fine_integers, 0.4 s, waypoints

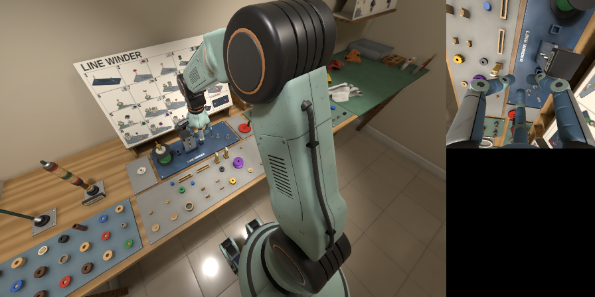R 478 10 146, 1 0 -100, 96 -30 1, 23, tips 0 -19 146, 17 10 146, -16 9 146. Base. Camera 37 171 669, 50 -32 -80, -53 -85 0
47773,1001,14595,25262,18621,77,2261,0,-1948,14579,1727,1010,14584,-1602,910,14572,0,0,0

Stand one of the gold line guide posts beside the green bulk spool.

42902,-1811,12688,30814,6164,76,989,0,-1270,14466,953,536,14316,-804,454,14329,-1,1,0
